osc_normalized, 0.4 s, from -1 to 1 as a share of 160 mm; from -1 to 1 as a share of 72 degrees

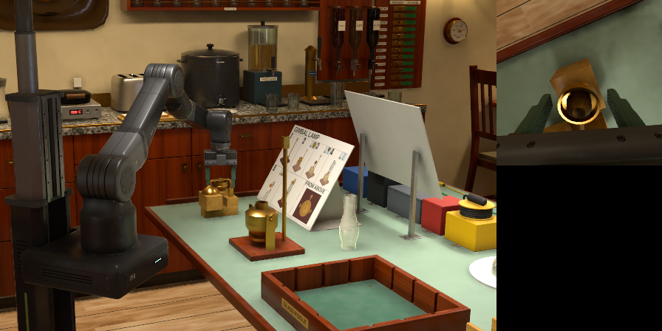R 59 705 880, 0 0 -100, 88 48 0, 75. Base. Camera 1082 -1540 1514, -37 90 -22, 92 38 1

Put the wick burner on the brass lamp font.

[0.000, -0.004, -0.003, -0.002, -0.001, 0.000, 0.79, 0.000, 0.000, 0.000]
